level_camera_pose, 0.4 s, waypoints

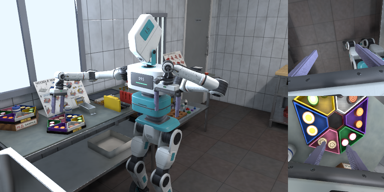R -638 668 1623, -11 97 -21, -41 -24 -88, 68. L 126 520 1251, 0 100 0, -76 0 65, 128. Base. Camera 1626, 0 32 95, 100 0 0
R340667656489597479459476412068 L532630563500600500424500565128 B500500500

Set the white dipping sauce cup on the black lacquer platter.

R345666696499600497456497410068
